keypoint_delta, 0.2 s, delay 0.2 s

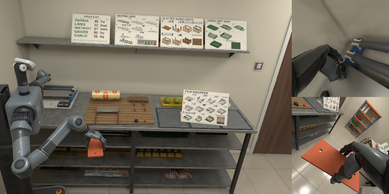R -267 930 1189, 0 100 0, 98 1 21, 84, tips 16 -4 124, 28 97 125, 6 97 125, -17 97 122. L -1061 1035 2214, 0 100 -1, 89 0 -45, 38, tips 17 -20 124, 26 -73 125, 6 -74 125, -13 -40 67. Base. Camera 1131, 2 43 90, 100 -6 0

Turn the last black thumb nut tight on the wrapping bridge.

R500500499514500503485500497t502532501i505481502m495490499r494494501 L499500500489500507512500495t500497499i500509500m500511500r500500500 B500500500
